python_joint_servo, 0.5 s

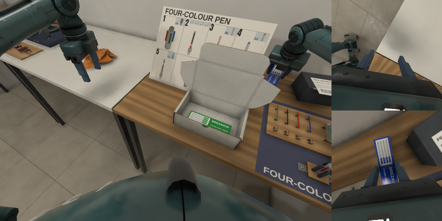R joints 84 38 -82 51 65 -72 49, 676 -414 835, 36 -23 -90, -56 -83 -1, 45. L joints 87 47 -77 79 86 -101 116, 538 305 894, -1 0 -100, 100 -10 -1, 68. Torso joints 276. Base. Camera 107 6 1201, 66 5 -75, 8 -100 0
right.servo_j([1.460, 0.672, -1.431, 0.882, 1.137, -1.261, 0.847])
right.gripper.move(0.045)
left.servo_j([1.527, 0.813, -1.336, 1.370, 1.502, -1.770, 2.020])
left.gripper.move(0.068)
torso.move(0.276)
base.move(0.000, 0.000, 0.000)

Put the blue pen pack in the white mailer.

right.servo_j([1.502, 0.674, -1.427, 0.886, 1.148, -1.305, 0.834])
right.gripper.move(0.043)
left.servo_j([1.526, 0.814, -1.336, 1.371, 1.501, -1.768, 2.021])
